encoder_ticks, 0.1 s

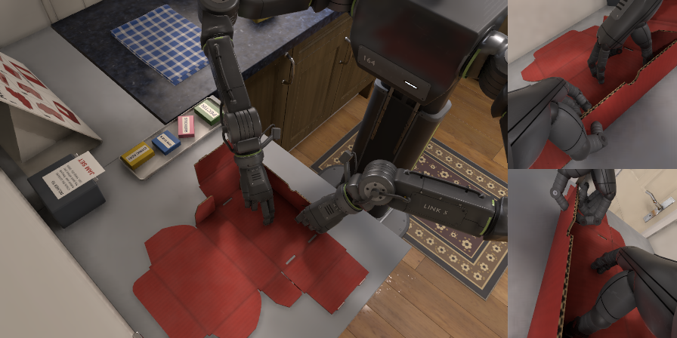R joints 93 34 -114 98 90 -30 -1, 518 -37 14, 1 2 -100, 43 90 2, 79, tips 13 -6 104, 20 86 105, 5 87 105, -8 34 56, -18 33 50. L joints 71 49 -87 119 53 -54 71, 467 66 28, -17 -31 -94, -96 25 9, 3, tips 16 -27 89, 16 -48 88, 6 -37 59, -8 -34 53, -18 -33 48. Torso joints 748. Base. Camera 886 275 841, -42 -39 -82, -70 71 2
3102,2434,755,3160,3070,1711,2032,79,13,-6,104,20,86,105,5,87,105,-8,34,56,-18,33,50,2854,2601,1056,3399,2648,1430,2852,3,16,-27,89,16,-48,88,6,-37,59,-8,-34,53,-18,-33,48,748,0,0,2048

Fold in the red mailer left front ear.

3092,2425,752,3145,3078,1708,2021,76,14,-3,105,20,86,105,5,87,107,-8,34,56,-18,33,50,2857,2613,1058,3386,2669,1443,2827,0,15,-31,87,16,-46,87,6,-37,60,-8,-34,54,-18,-32,48,747,0,0,2048
